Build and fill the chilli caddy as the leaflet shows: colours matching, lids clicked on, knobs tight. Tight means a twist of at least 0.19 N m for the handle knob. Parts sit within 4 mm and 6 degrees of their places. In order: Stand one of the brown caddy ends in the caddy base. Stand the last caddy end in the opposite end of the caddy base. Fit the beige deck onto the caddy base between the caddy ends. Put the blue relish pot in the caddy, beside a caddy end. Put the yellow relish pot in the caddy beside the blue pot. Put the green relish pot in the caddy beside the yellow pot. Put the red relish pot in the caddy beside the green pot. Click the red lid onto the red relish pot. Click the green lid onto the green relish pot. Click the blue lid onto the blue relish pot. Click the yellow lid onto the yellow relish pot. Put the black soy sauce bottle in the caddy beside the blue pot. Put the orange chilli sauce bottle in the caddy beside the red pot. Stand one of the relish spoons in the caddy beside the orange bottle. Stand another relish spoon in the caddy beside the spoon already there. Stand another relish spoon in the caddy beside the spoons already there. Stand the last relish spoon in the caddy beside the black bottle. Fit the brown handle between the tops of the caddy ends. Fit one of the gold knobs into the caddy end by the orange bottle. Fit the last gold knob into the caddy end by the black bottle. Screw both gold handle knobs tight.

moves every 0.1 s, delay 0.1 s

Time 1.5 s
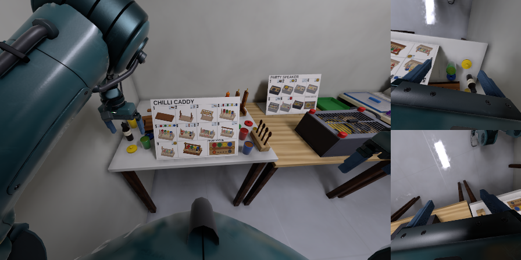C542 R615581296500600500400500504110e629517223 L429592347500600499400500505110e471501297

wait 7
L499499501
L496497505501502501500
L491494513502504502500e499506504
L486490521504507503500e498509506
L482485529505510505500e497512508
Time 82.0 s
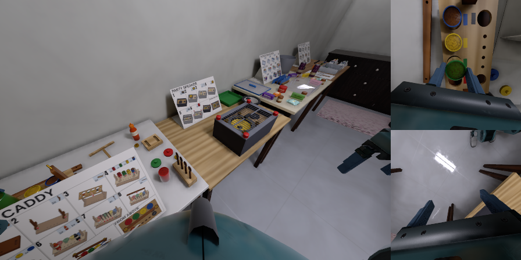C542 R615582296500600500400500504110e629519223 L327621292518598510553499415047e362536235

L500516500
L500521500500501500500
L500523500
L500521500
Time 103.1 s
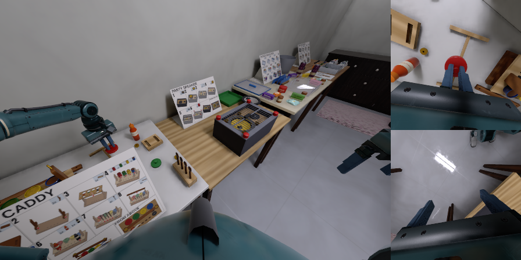C542 R615582296500600500400500504110e629519223 L389621350501600500439500420013e376539280

L437495481500507501500
L438496477500507500500
L440496474500507500500
L442495471500507501500
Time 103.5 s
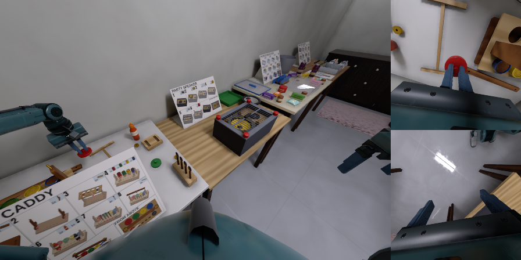C542 R615582296500600500400500504110e629519223 L362618342501600500432501427013e370539270

L444495466499507501500
L448495461500507500500
L452496456500507500500
L457496451500507500500
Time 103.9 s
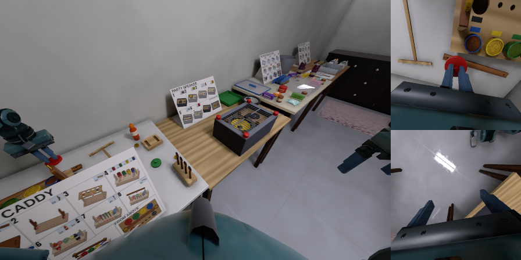C542 R615582296500600500400500504110e629519222 L339616327501600500425501434013e366540258

L461496448500506500500
L466497444500506500500
L471499442499506500500
L477502441499505500500e497500458
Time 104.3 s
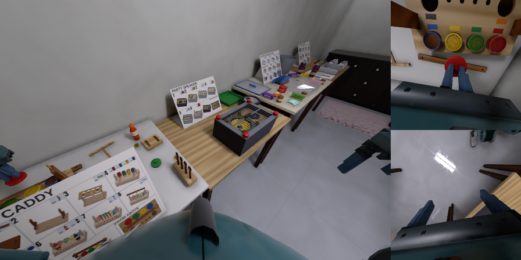C542 R615582296500600500400500504110e629519223 L323615304501600500419501442013e363539242

Re500501500 L481506443500505500500e500503458
L487511455
L493515471500502500500
L498511487
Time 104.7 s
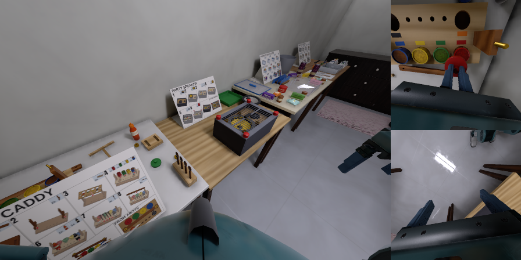C542 R615581296500600500400500504110e629519223 L316618284501600500416501446013e363540229

L500504497
L500500500
hold
hold
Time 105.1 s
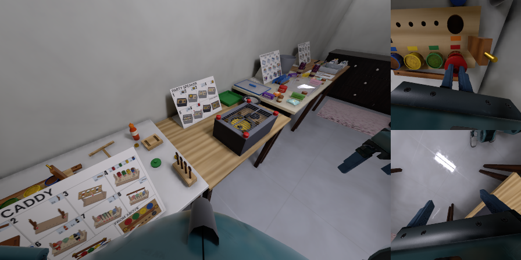C542 R615582296500600500400500504110e629519223 L315619281501600500415500447013e363540229

hold
hold
L501508500
L502515499500501501500
L502516499
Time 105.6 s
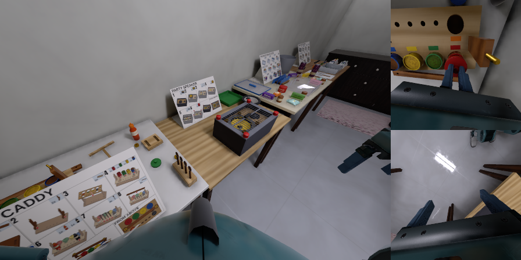C542 R615582296500600500400500504110e629519223 L316622281501600500415500447013e363540229

L501512499
L500510500
L499510500
L499506500
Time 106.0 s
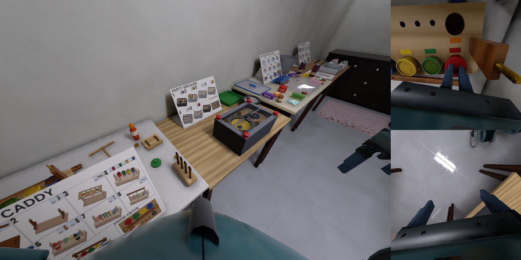C542 R615582296500600500400500504110e629519223 L316627281500600500415500448013e362540232

hold
hold
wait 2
L500504500500500500521
hold
